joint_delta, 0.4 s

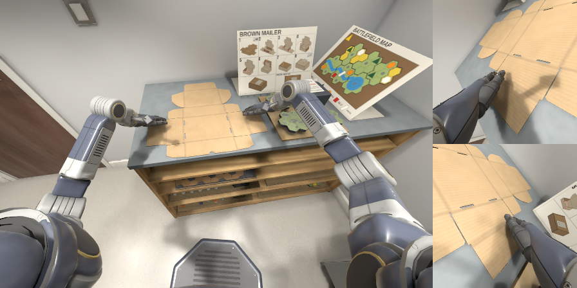R joints 28 68 -62 58 64 -71 -16, 645 -162 852, -9 -7 -99, 79 61 -11, 29, tips 56 104 74, 27 143 98, 3 152 103, -18 144 98, -39 121 88. L joints 57 53 -59 89 47 -83 0, 539 309 852, -11 3 -99, -97 21 11, 29, tips 55 -104 74, 27 -144 96, 3 -152 103, -18 -145 97, -40 -123 85. Torso joints 511. Base. Head 3 51. Camera 109 5 1366, 62 4 -78, 6 -100 0

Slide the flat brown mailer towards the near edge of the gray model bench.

R551495468614495421566498t500500500i500501497m502497503r500501499l500502497 L527494477585510412548499i500500501m502502502r500500501l500500500 B500500500
